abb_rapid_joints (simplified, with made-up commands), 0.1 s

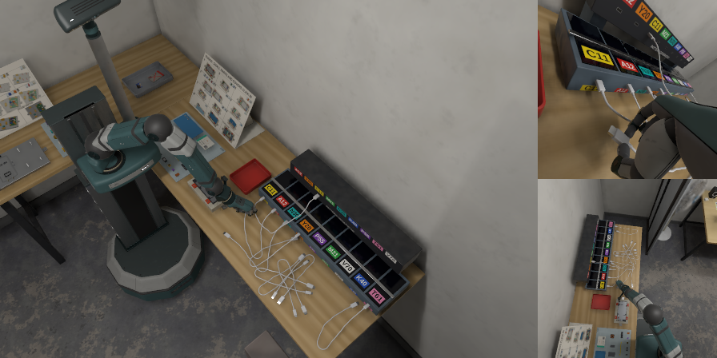R joints -37 53 106 -16 1, 507 359 25, 0 2 -100, 81 59 1, 4, tips 18 33 107, 19 59 108, 7 45 63. Torso joints 711. Base. Camera 1367 -139 1703, -46 34 -82, 63 78 -3
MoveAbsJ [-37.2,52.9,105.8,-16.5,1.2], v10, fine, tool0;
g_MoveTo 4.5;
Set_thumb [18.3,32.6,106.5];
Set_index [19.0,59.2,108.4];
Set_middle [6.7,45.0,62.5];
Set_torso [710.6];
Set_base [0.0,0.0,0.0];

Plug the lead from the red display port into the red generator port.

MoveAbsJ [-37.0,47.5,107.7,-13.5,5.3], v300, fine, tool0;
g_MoveTo 0.0;
Set_thumb [18.3,38.6,103.6];
Set_index [20.1,51.1,104.5];
Set_middle [6.7,44.4,62.9];
